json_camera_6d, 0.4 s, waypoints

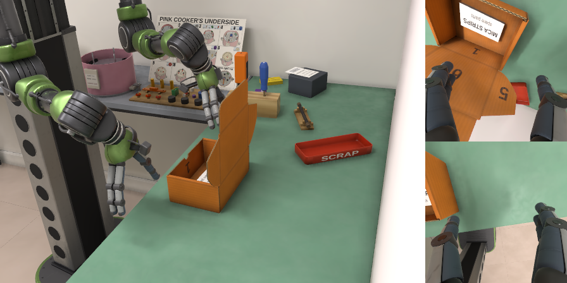R -174 113 1006, 23 89 38, -46 45 -77, 126, tips 0 -76 146, 12 74 147, -12 74 147. L 26 -67 1219, 35 92 16, 24 -25 94, 126, tips 0 80 143, 12 -79 144, -12 -79 144. Base. Camera 696, -5 -88 -48
{"right": {"position": [-0.174, 0.113, 1.006], "rotation": [0.859, -0.005, -0.511, -0.455, 0.447, -0.770], "gripper": 0.126, "thumb": [0.000, -0.076, 0.146], "index": [0.012, 0.074, 0.147], "middle": [-0.012, 0.074, 0.147]}, "left": {"position": [0.026, -0.067, 1.219], "rotation": [-0.905, 0.290, 0.311, 0.240, -0.254, 0.937], "gripper": 0.126, "thumb": [0.000, 0.080, 0.143], "index": [0.012, -0.079, 0.144], "middle": [-0.012, -0.079, 0.144]}, "base": [0.000, 0.000, 0.000]}

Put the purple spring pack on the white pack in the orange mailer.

{"right": {"position": [-0.174, 0.113, 1.006], "rotation": [0.860, -0.005, -0.511, -0.456, 0.446, -0.771], "gripper": 0.126, "thumb": [0.000, -0.076, 0.146], "index": [0.012, 0.074, 0.147], "middle": [-0.012, 0.074, 0.147]}, "left": {"position": [0.097, -0.157, 1.299], "rotation": [-0.823, 0.528, -0.209, -0.191, 0.089, 0.978], "gripper": 0.126, "thumb": [0.000, 0.080, 0.142], "index": [0.012, -0.079, 0.143], "middle": [-0.012, -0.079, 0.144]}, "base": [0.000, 0.000, 0.000]}
